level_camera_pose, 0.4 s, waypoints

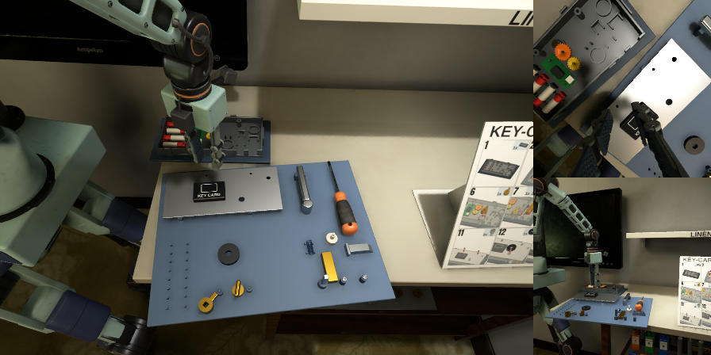R -112 522 432, 1 100 1, 89 0 -45, 35. Base. Camera 613, 2 81 59, 100 -3 0
R472631358501600501589500455035 B500500500

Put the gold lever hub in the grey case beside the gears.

R475630317501600500583500444035
